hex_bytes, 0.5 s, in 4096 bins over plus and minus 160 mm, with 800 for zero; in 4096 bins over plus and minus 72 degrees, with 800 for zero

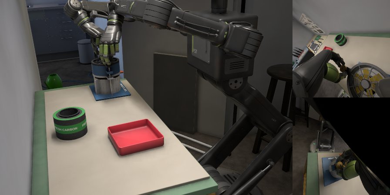R -219 316 1330, 1 100 -1, 94 -1 -34, 20, tips 16 30 124, 24 65 125, 6 64 124, -10 42 57, -22 42 51. L -166 315 1179, -1 100 1, 26 -1 96, 21, tips 16 -27 124, 24 -63 125, 6 -63 124, -10 -41 56, -22 -41 51. Base. Camera 486, -2 38 93, 100 4 0

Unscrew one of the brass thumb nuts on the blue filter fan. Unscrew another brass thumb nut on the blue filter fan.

80A8018068067FDC95B577FA7C18048068338018008308018028058288008008007FE8157F38017FFC90B2B7FE82F7F78047CF7FE8017D37FF8017FF8277FC80181A800800800
